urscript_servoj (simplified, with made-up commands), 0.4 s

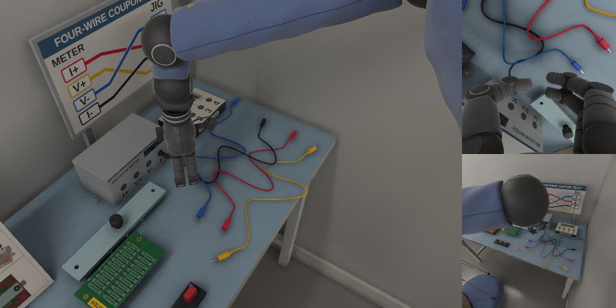R joints 100 49 -117 101 -69 1 -14, 759 -369 67, 1 0 -100, -90 44 -2, 22, tips 0 -23 158, 15 21 160, -15 22 160. Torso joints 726. Base. Camera 230 -89 759, 53 -43 -73, -63 -78 0
servoj([1.7382, 0.8599, -2.0491, 1.7575, -1.2015, 0.0223, -0.2409])
rq_move(218)
set_thumb([0.000, -0.023, 0.158])
set_index([0.015, 0.021, 0.160])
set_middle([-0.015, 0.022, 0.160])
set_torso([0.726])
set_base([0.000, 0.000, 0.0000])

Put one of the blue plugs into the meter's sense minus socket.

servoj([1.7728, 0.8874, -2.1194, 1.8489, -1.1559, 0.0003, -0.6764])
set_thumb([0.000, -0.024, 0.158])
set_index([0.015, 0.022, 0.160])
set_torso([0.729])
set_base([0.000, 0.000, -0.0003])
